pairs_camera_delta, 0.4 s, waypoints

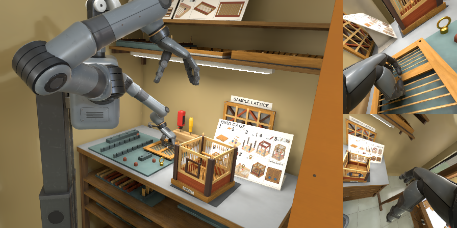R 13 -110 881, -6 96 29, 98 -1 22, 96, tips 17 -13 122, 29 106 123, 6 107 125, -18 107 121. L -20 220 1790, -5 96 28, -89 -17 42, 6, tips 17 -30 108, 25 -60 109, 6 -44 70, -13 -40 62. Camera 1588, 6 -96 -29

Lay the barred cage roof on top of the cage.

R: position x=+0 y=+0 z=+1 thumb thumb_x=+0 thumb_y=+0 thumb_z=+0 index index_x=+0 index_y=+0 index_z=+0 middle middle_x=+0 middle_y=+0 middle_z=+0 ring ring_x=+0 ring_y=+0 ring_z=+0 | L: position x=+0 y=-2 z=+0 rotation rx=+0.2 ry=+0.1 rz=-0.4 grip=-6 thumb thumb_x=+2 thumb_y=-12 thumb_z=-5 index index_x=-1 index_y=+13 index_z=-7 middle middle_x=+0 middle_y=+0 middle_z=-5 ring ring_x=+0 ring_y=-1 ring_z=-5
